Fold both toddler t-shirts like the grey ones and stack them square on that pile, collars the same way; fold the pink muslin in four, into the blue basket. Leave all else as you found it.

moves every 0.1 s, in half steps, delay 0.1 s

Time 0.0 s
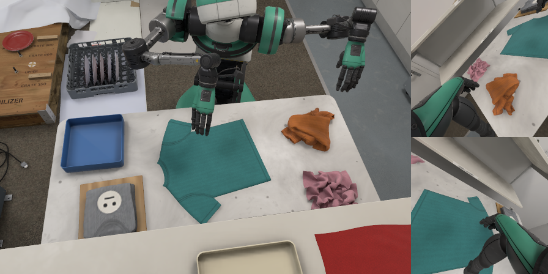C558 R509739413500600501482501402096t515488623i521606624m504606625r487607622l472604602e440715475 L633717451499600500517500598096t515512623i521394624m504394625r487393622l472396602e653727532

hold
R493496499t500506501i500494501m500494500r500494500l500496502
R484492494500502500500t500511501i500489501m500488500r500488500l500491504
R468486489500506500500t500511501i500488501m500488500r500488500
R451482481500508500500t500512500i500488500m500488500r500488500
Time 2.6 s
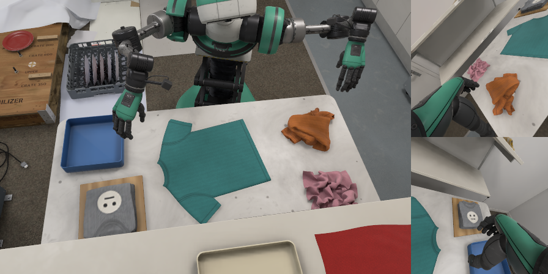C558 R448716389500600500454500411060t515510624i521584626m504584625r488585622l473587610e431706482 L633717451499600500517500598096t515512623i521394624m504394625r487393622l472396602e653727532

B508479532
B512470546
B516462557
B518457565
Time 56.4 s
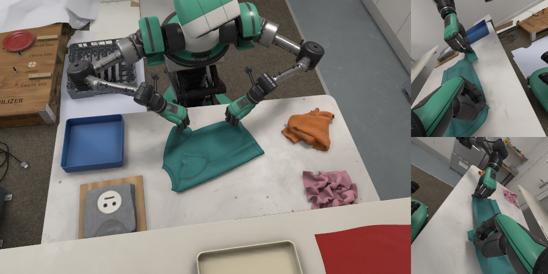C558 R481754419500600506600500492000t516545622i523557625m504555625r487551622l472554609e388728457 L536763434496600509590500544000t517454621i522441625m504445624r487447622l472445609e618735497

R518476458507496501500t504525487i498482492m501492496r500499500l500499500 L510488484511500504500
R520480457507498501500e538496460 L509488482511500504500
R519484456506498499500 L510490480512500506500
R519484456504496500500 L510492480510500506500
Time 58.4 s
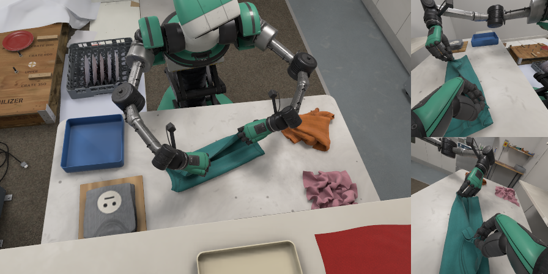C558 R500757377498595530600500504000t515545622i521557626m505555625r487550622l472552609e436727428 L546761417479588543590500544000t517454621i522441625m504445624r487447622l472445609e607737482

R503522492 L503508496503500501500
R502516495500500500500
R501510497 L498502501
hold
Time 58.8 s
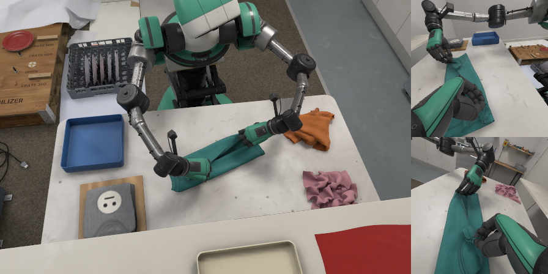C558 R501762375499595531600500504000t515545622i521557626m505555625r487550622l472552609e440729428 L547763417478587545590500544000t517454621i522441625m504445624r487447622l472445609e607737481

hold
hold
hold
R498494505 L501496502
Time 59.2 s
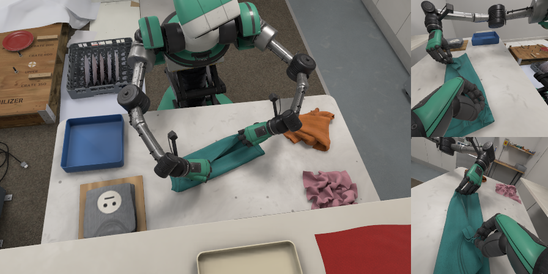C558 R501763375498595531600500504000t515545622i521557626m505555625r487550622l472552609e440729428 L547764417478587545590500544000t517454621i522441625m504445624r487447622l472445609e607738481

R497488508 L500494504
R493480514 L497492508
R492476520 L495490509
R490472525 L494488512
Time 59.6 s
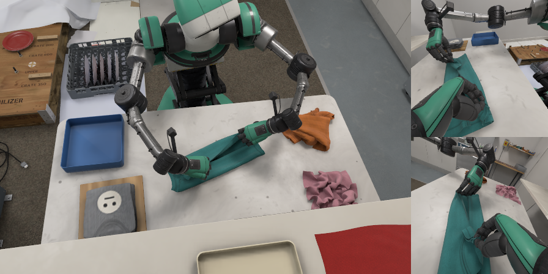C558 R500760377498595531600500504000t515545622i521557626m505555625r487550622l472552609e437729428 L546763418478587545590500544000t517454621i522441625m504445624r487447622l472445609e607737481

R489470527 L493486514
R488470530 L493488514501500502500
R488472530 L495490513
R487476528 L495492513
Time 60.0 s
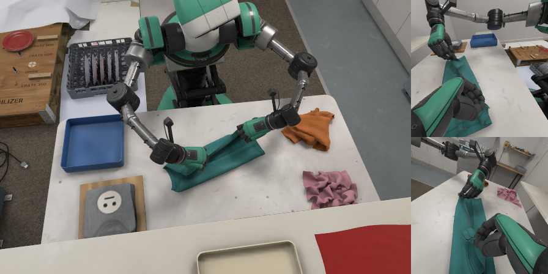C558 R498754383499595531600500504000t515545622i521557626m505555625r487550622l472552609e430729430 L545760420478587545590500544000t517454621i522441625m504445624r487447622l472445609e608737483

R485482529 L493492514
R486488531e465498510 L493494512
R486492531500500500500 L493494512
R485496534 L493496514
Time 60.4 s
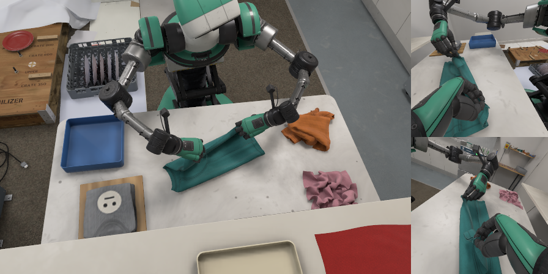C558 R495750389498595531600500504000t515545622i521557626m505555625r487550622l472552609e423729432 L544759423478586545590500544000t517454621i522441625m504445624r487447622l472445609e609737484

R485498538497500499500 L492498517
R482500542 L492500517497500499500
R480498543497502499500 L492500517
R480500543498502501500 L490500516
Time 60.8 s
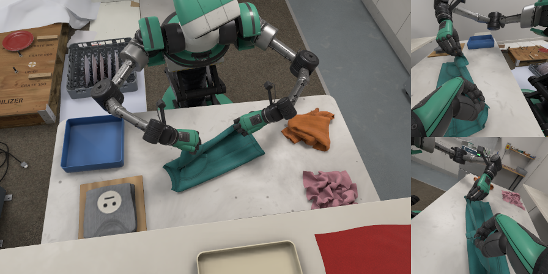C558 R491750397499596529600500503000t515545622i521557626m505555625r487550622l472552609e414731435 L542759426478587544590500544000t517454621i522441625m504445624r487447622l472445609e611738486

R480500543498502501500 L490500516
R483500539 L492502515499500498500
R486498535499502498500 L493502514
R489498527497502499500 L496500511497500499500
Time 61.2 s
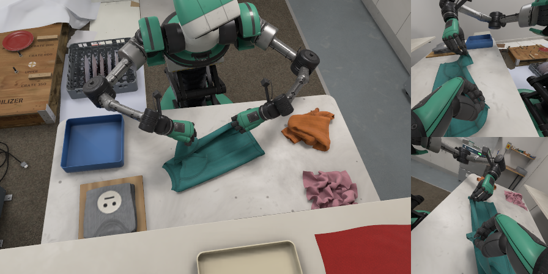C558 R487750406499596527600500502000t515545622i521557626m505555625r487550622l472552609e405732440 L540759429479588543590500544000t517454621i522441625m504445624r487447622l472445609e612738488

R492500520 L497500508
L497502504500500500500
R500500496504500500500 L500502500503500501500
R506502484507498501500 L503502496
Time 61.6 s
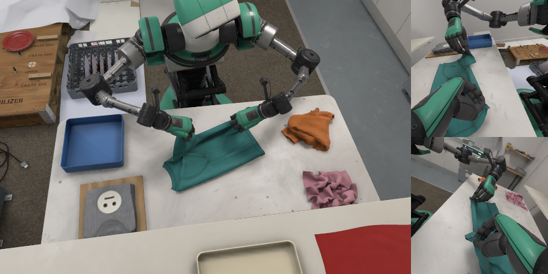C558 R485750409500596526600500501000t515545622i521557626m505555625r487550622l472552609e401732443 L539759431479588543590500544000t517454621i522441625m504445624r487447622l472445609e613738489

R509504478507498501500e523496483 L504500494504500503500
R513506472506498499500 L505500491
R515506466506498499500 L505500491503500501500
R516508464506498499500 L506502488504500500500
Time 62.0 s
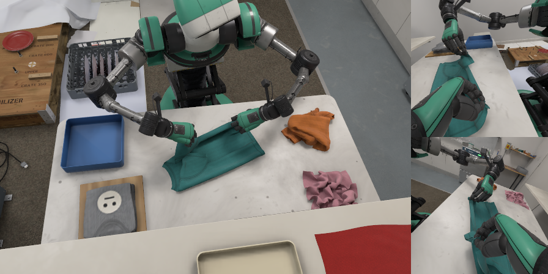C558 R488751403499595532600500503000t515545622i521557626m505555625r487550622l472552609e406732440 L540760429478587545590500544000t517454621i522441625m504445624r487447622l472445609e612739488

R514508465507498501500 L506502488504500503500
R513510467507498501500 L505502491504500503500
R513510472504498500500 L506502493503500501500
R510512475504500500500 L506504493503500501500
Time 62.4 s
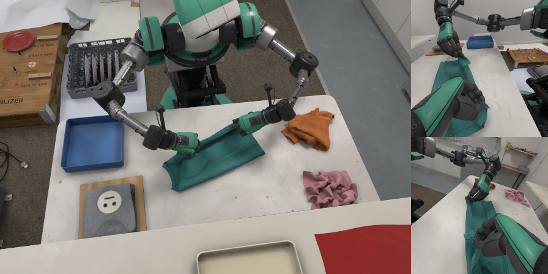C558 R491753396498593537600500504000t515545622i521557626m505555625r487550622l472552609e415732435 L541760427476585547590500544000t517454621i522441625m504446624r487447622l472445609e611739486

R509514478506500499500 L506504493504500503500
R508516479506500499500 L504504494505500502500
R508518480505500502500 L503504492e497494493
R508518480505500502500 L503506492503500501500
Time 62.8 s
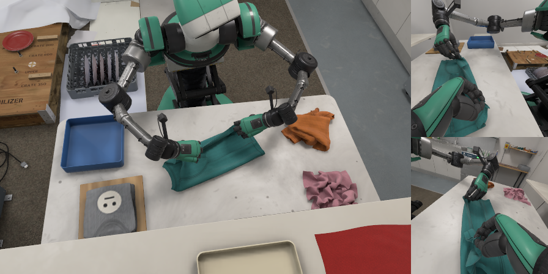C558 R493757391498591542600500504000t515545622i521557626m505555625r487550622l472552609e421733433 L542761426475583550590500544000t517454621i522441625m504446624r487447622l472445609e610740485

R507518481504500500500 L504506494504500503500
R506520484504500500500 L503506496505500502500
R506520488504500500500 L503504496
R503514492504500500500 L503504496
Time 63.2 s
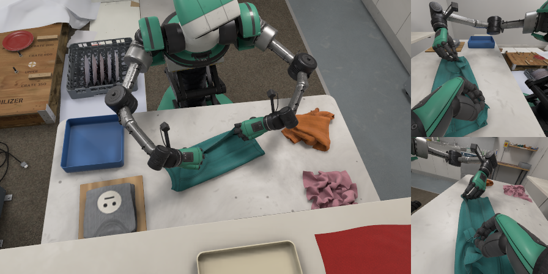C558 R495761388498589545600500504000t515545622i521557626m505555625r487550622l472552609e427734431 L543762424474581552590500544000t517454621i522441625m504446624r487447622l472445609e609739484

R502508495 L501502497501500502500
L500500500
hold
R500498500
hold
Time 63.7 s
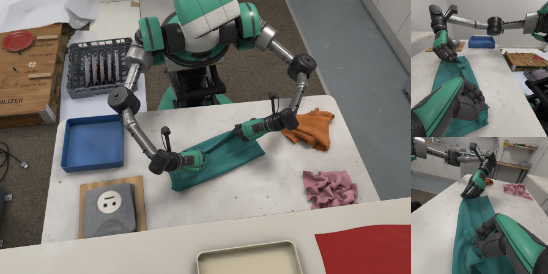C558 R495763387498588547600500505000t515545622i521557626m505555625r487550622l472552609e430734430 L543763424474581553590500544000t517454621i522441625m504446624r487447622l472445609e608740483

L500500500
R502498499 L502500499
R505498496
R509498491500498500500 L503498496
R510498489500496500500 L504498494
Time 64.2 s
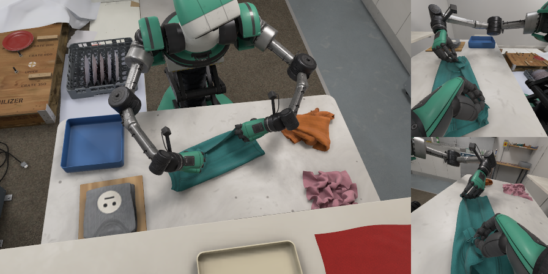C558 R496763386498588547600500505000t515545622i521557626m505555625r487550622l472552609e431734430 L544763424474581553590500544000t517454621i522441625m504446624r487447622l472445609e608740483

R512498488500494500500 L506498493501500497500
R512498488 L504498494
R509496491500496500500 L505498496
R506498495t504524487
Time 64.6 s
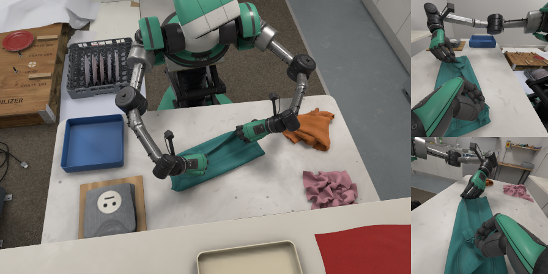C558 R498762383496588547600500508000t515545622i521557626m505555625r487550622l472552609e437732428 L545763422475581553590499544000t517454621i522441625m504445624r487447622l472445609e608739482

Rt503514493i499489495m500497498r500505500l499505501 L502498499t501487494i499510496m500501499r500496500l500496501
Rt501495500i500502499m499507500r500514501l498512501 Lt499506501i499499499m500492501r500489500l501492501
Rt500481502i500511500m499512500r500517500l500516500 Lt498520503i499491500m500487501r500485500l501489500
Rt500478502i500512500m500514500r500511500 Lt498523503i499489500m500486501l499488500
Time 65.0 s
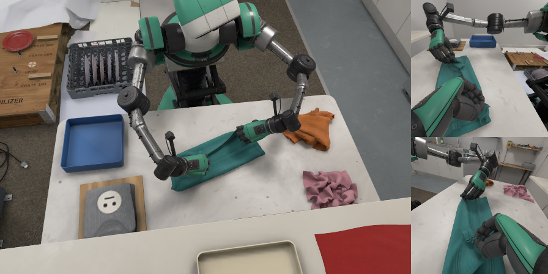C558 R499762383496588547600500509000t515544622i521558625m504558625r487559622l471560610e440731428 L545763422475581553590499544000t516456622i521441625m504442624r487440622l472440610e607739482

R500498500t500481502i500511500r500508499l501507499 Lt499519502m500491501r500493500l500491499
Rt500492501i500504500m500504501l501505500 Lt500508501i500496501r500497500l500494500
Rt500499500 Lt500501500
Rt500501500 Li500501500
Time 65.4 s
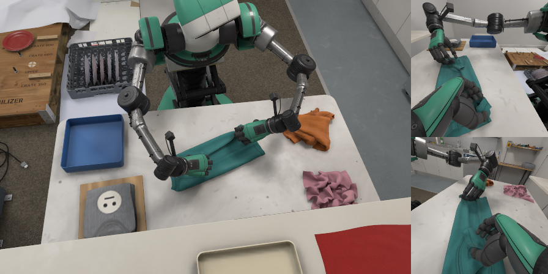C558 R499762383496588547600500509032t515523624i521570625m504570625r487569622l472570609e440731428 L545763422475581553590499544032t515477624i521430625m504430625r487431622l472429609e607739482

R499494498l500501500 L501494497
R500488496 L502490495
R500486496 L504488494
R500486496 L504488494
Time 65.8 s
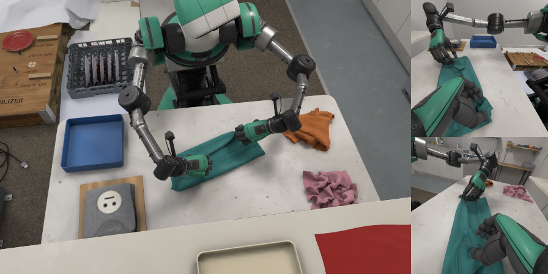C558 R499761382496588547600500509031t515524624i521570625m504570626r487570622l473572609e441730428 L545762421475581553590499544030t515476624i521431625m504430625r487430622l472428610e607739482

R499486494 L503488492
R501488493 L501488493
L501492497
R500496500
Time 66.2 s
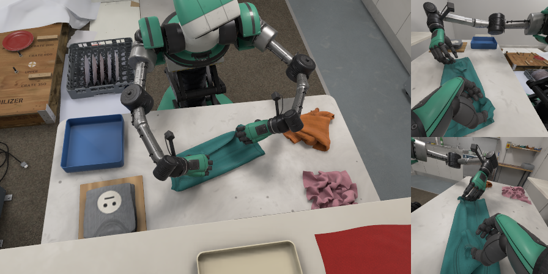C558 R499758381496588547600500509031t515524624i521570625m504570626r487570622l473572609e443728428 L546759419475581553590499544030t515476624i521431625m504430625r487430622l472428610e606738480

hold
hold
hold
R499500507497500499500t500502500i500498500m500497500r500497500l500497500 L498498505497500499500t500498500i500502500m500503500r500503500l500503500
R497500517495498498500t500503500m500498500e462508505 L493498514492500497500t500495500i500504500m500505500r500505500l500505500
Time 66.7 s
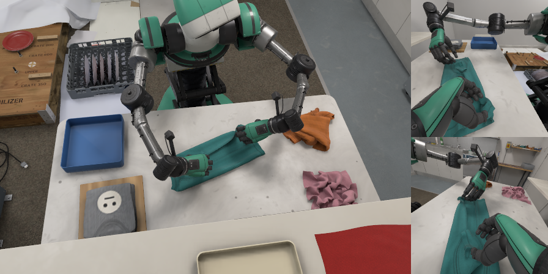C558 R499758381496588547600500509031t515524624i521570625m504570626r487570622l473572609e444728428 L546759419475581553590499544030t515476624i521431625m504430625r487430622l472428610e606738480

R493498528490496498500t501510498i500495499m500496499 L489498523488500494500i500504500r500505500
R493498537488496499500t500501500i500499500m500499500 L486498531483500492500t500496500i500504500m500505500r500504500l500504500
R492500544486496498500t501506499i500496499m500497499 L484498536480500492500i500501500m500501500
R491498546483496497500t499497501i500500501m500501500 L482496537478500491500t501490497i500505499m500503499
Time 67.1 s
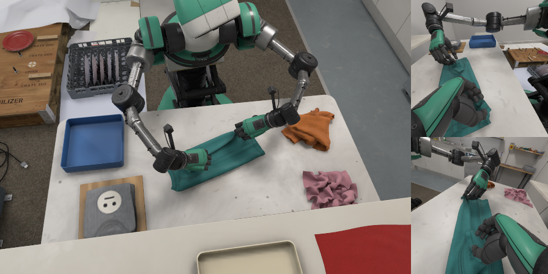C558 R498758386496591541599500511021t516531623i521566625m504566625r487567622l473569609e433730429 L544759424478586546590499544020t515471624i521435625m504435625r487436622l472433610e610737484

R491498546483494497500m500501500 L481498535478500491500t500499500i500501500m500501500
R494498543483494497500 L483498535478500491500t501493498i500504499m500503499r500503500l500503500
R496500537483494497500 L486500531478500491500t500504502i500499501m500500501r500501500l500501500e523488529
R493500532483494497500t500499500e458500518 L489500527478500491500t500498500i500501500m500501500r500505500l500505500e520486528
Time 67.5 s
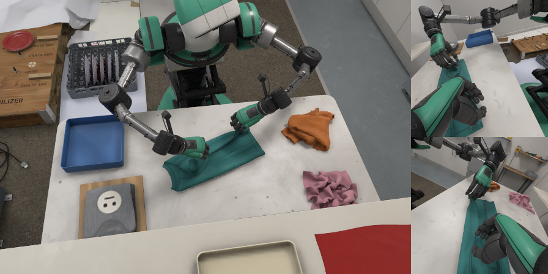C558 R496758395496596528599500515023t515528624i521566626m504567625r487567622l473569609e420734433 L540759431485594531590500544013t515466623i521438625m504438625r487437622l472435610e615737491

R493500528483494497500 L489500523478500491500t499504502i500499501m500499501r500499500l500499500
R495498522483496497500m500499500 L490498520478500491500t500502500
R497502517483496497500 L492502517480500492500
R499506512485496496500 L496506511483500492500t500501500
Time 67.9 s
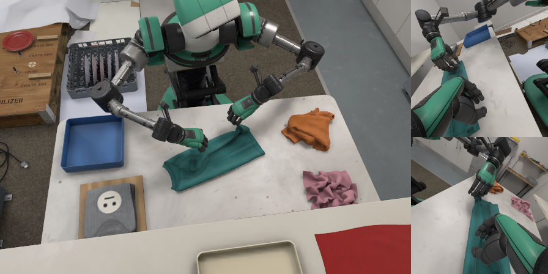C558 R495759400497599515598500519024t515527624i521566626m504567625r487567622l473569609e412734437 L538760435493599515590500544015t515468624i521438626m504438626r487439622l472437610e618734497

R497514508490498498500 L496514506487500495500
R496524506493500499500 L498520505491500495500
R499532503493500499500 L498524505494500496500
R499532503493500499500 L497526504494500496500
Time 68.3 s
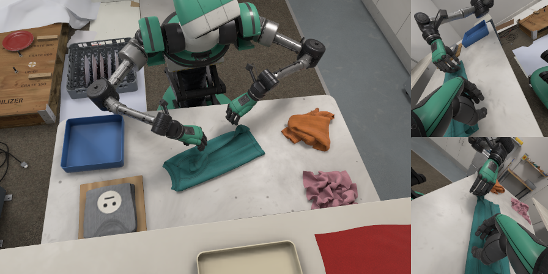C558 R494762402499600506598500521024t515527624i521566626m504566625r487567622l473569609e408735439 L538763436498600505589500545016t515469624i521438626m504438626r487438622l472436610e620734500

R499524503493500499500 L499520503495500498500
R500514500495500498500 L501512502495500498500
R504506494 L504504494
R508502483 L507500486
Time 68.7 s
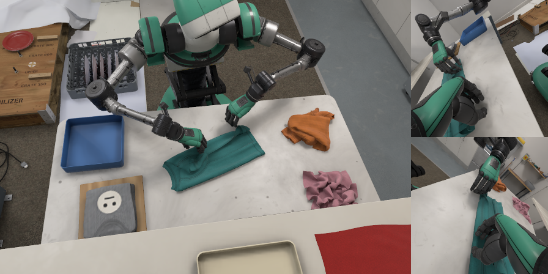C558 R494767402500600501598500521024t515527624i521566626m504566625r487567622l473569609e406737441 L537767437500600500589500545016t515469624i521438626m504438626r487438622l472436610e620736502

R514500473 L510498480
R516498468 L512498474
R516498468 L513498472
R514498469e524492484 L512498474
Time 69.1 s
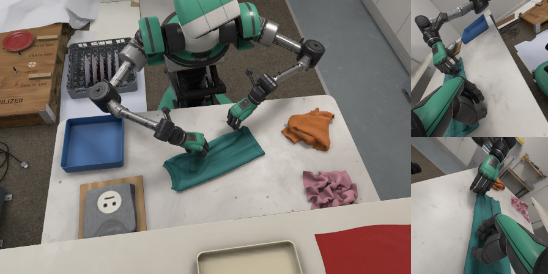C558 R497768397500600501598500521024t515527624i521566626m504566625r487567622l473569609e410738438 L540767432500600500589500545016t515469624i521438626m504438626r487438622l472436610e619736500

R513494472 L511494477
R510488475 L511490477e496492491
R511484477 L511488477
R511484477 L509486478
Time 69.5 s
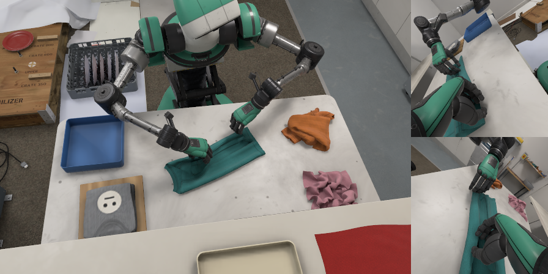C558 R500766391500600501598500521024t515527624i521566626m504566625r487567622l473569609e416736435 L542766427500600500589500545016t515469624i521438626m504438626r487438622l472436610e618736498

R511488477 L509490478
R510490475 L511490477
R512494474 L511494477
R516496473 L513498476
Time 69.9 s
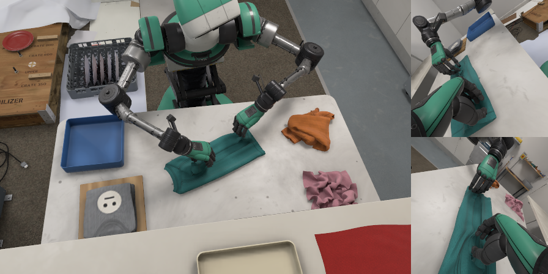C558 R502764385500600501598500521024t515527624i521566626m504566625r487567622l473569609e421734433 L545764422500600500589500545016t515469624i521438626m504438626r487438622l472436610e617735495

R517498470 L514500478
R517500470 L512502479
R515502471 L509502478
R513500472 L509500478
